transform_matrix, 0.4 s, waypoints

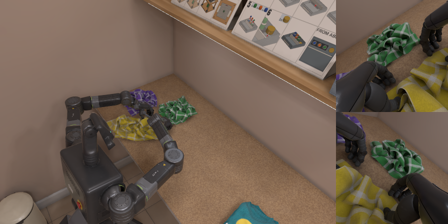R 570 213 15, -1 17 -98, 96 28 4, 30, tips 16 27 123, 21 70 125, 4 74 125, -12 70 122, -28 72 109. L 561 356 16, 2 -17 -98, -99 10 -4, 34, tips 15 -24 124, 21 -71 125, 4 -75 125, -13 -70 122, -28 -72 110. Base. Camera -125 -786 1239, 45 60 -66, 79 -62 -2
right matrix: -0.281 0.960 -0.012 0.570 0.944 0.279 0.175 0.213 0.171 0.038 -0.985 0.015; gripper: 0.030; thumb: 0.016 0.027 0.123; index: 0.021 0.070 0.125; middle: 0.004 0.074 0.125; ring: -0.012 0.070 0.122; little: -0.028 0.072 0.109
left matrix: -0.108 -0.994 0.017 0.561 -0.979 0.103 -0.174 0.356 0.171 -0.035 -0.985 0.016; gripper: 0.034; thumb: 0.015 -0.024 0.124; index: 0.021 -0.071 0.125; middle: 0.004 -0.075 0.125; ring: -0.013 -0.070 0.122; little: -0.028 -0.072 0.110
base: 0.000 0.000 0.000

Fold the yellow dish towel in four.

right matrix: -0.280 0.960 -0.013 0.570 0.945 0.278 0.174 0.212 0.171 0.037 -0.985 0.014; gripper: 0.035; thumb: 0.015 0.023 0.124; index: 0.021 0.071 0.125; middle: 0.004 0.071 0.125; ring: -0.012 0.072 0.122; little: -0.027 0.073 0.109
left matrix: -0.109 -0.994 0.018 0.561 -0.979 0.104 -0.174 0.356 0.171 -0.037 -0.985 0.014; gripper: 0.032; thumb: 0.015 -0.023 0.124; index: 0.021 -0.070 0.125; middle: 0.004 -0.070 0.125
